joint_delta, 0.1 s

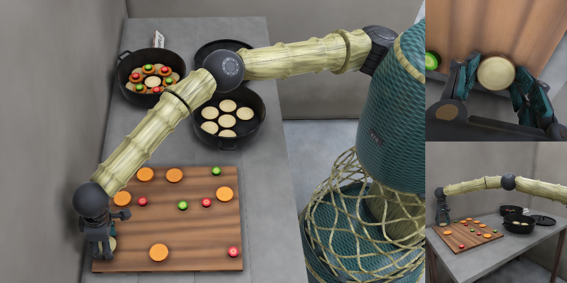R joints 102 6 51 42 -55 -74 50, 1027 -72 839, 3 -2 -100, 39 92 -1, 60. Torso joints 538. Base. Camera 993 575 1993, -26 -57 -78, -91 42 0

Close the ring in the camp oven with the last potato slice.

R518506502511503489502499 B500500500
